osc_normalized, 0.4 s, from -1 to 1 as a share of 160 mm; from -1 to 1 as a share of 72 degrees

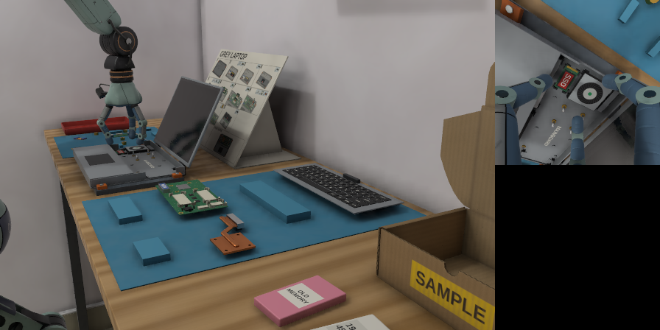R 355 109 52, 0 0 -100, 100 2 0, 73, tips 0 -44 147, 38 22 147, -39 23 147. Base. Camera 99 -1183 345, 41 87 -28, 90 -43 -2

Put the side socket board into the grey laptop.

[-0.002, 0.002, 0.038, 0.000, 0.000, 0.000, 0.01, 0.000, 0.012, -0.001, 0.000, 0.000, 0.000, 0.000, 0.000, 0.000, 0.000, 0.000, 0.000]
